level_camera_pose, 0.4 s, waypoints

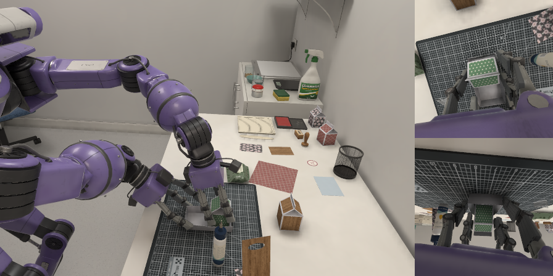R -35 598 626, 74 67 -3, 15 -12 98, 72. L 53 577 625, 30 95 -1, -6 0 -100, 70. Camera 638, 1 49 87, 100 -3 0
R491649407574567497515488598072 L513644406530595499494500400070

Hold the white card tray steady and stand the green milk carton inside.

R491649407574567497515488598071 L513642406530595499495500400074
